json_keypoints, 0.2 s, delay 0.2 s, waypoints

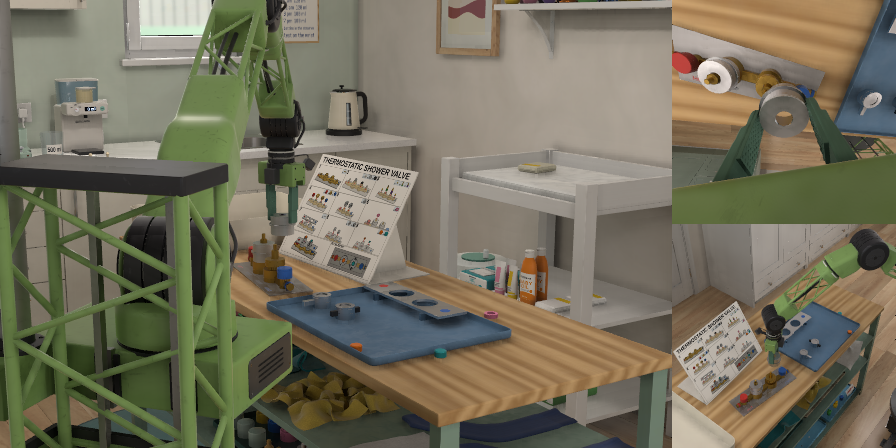R 984 238 162, 0 -1 -100, -30 -95 1, 55. Base. Camera -1147 -697 628, 92 34 -20, 35 -94 0
{"arm": {"points": [984.5, 238.7, 281.5, 995.4, 273.5, 161.3, 973.0, 202.2, 161.8]}, "base": [0.0, 0.0, 0.000]}

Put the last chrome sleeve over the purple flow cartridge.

{"arm": {"points": [998.3, 262.7, 269.1, 1007.1, 294.7, 149.2, 988.7, 231.4, 149.1]}, "base": [0.0, 0.1, 0.000]}
